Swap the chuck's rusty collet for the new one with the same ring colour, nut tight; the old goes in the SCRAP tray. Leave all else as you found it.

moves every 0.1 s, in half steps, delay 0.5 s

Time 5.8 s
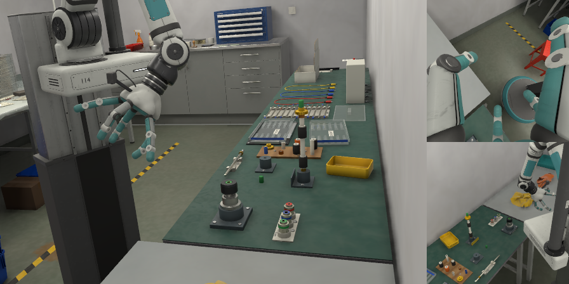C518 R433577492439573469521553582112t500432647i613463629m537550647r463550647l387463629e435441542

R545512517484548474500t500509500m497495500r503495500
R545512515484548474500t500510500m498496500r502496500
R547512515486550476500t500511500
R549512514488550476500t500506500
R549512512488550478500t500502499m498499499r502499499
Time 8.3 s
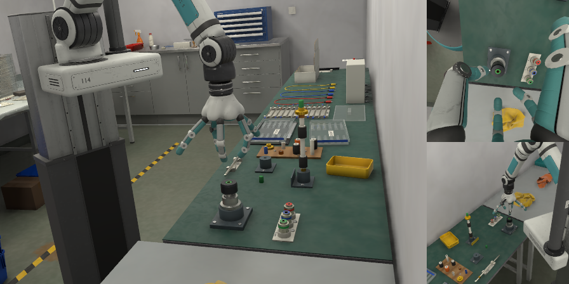C518 R497594507500600500543500410064t500460647i613463629m523532647r477532647l387463629e447449541

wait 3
R498518498t500503500m498497500r502497500
R499540496t500505499i500500501m498496499r502496499l500500501
R501554494500502500500t500502500m499498500r501498500
R501556494498502498500
R497558496
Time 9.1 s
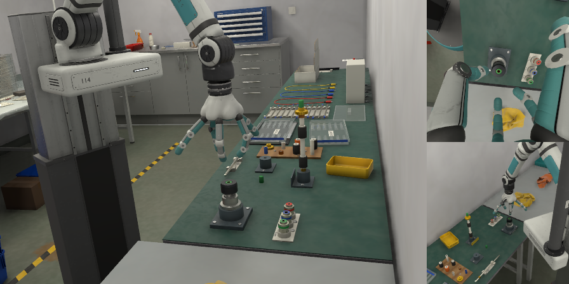C518 R496594507500600500543500410064t500460647i613463629m523532647r477532647l387463629e446449541

R498556498
R498548500
R498538500
R498520500
hold
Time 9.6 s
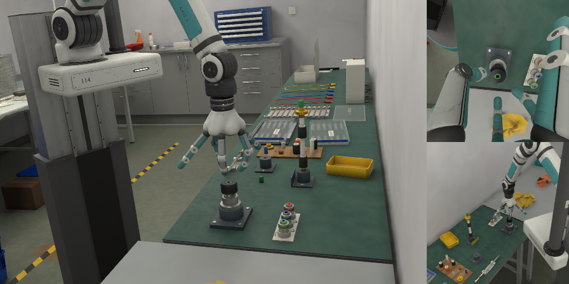C518 R497605506500600500542500409058t500463647i613463629m522530647r478530647l387463629e452456538

hold
Rt500503500m498498500r502498500
Rt500506500m496495500r504495500
Rt500509500m495493500r505493500
Rt500508500m494491500r506491500
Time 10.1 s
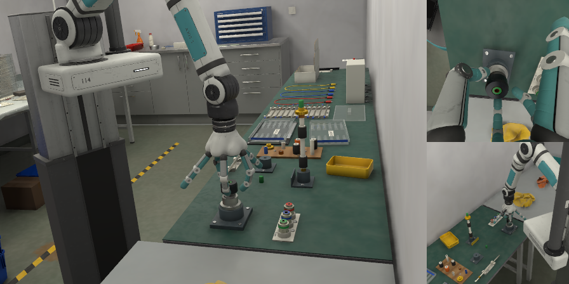C518 R497617506500600500542500409058t500463647i613463629m522530647r478530647l387463629e456465534

Rt500506500m496495500r504495500
Rt500501499m496495499r501499499
Rt500511495i499500501m495494496r506492495l501500501
Rt500519491i496501504m491488493r510486492l504501504
Rt500517492i494502505m492490493r509487493l506502505
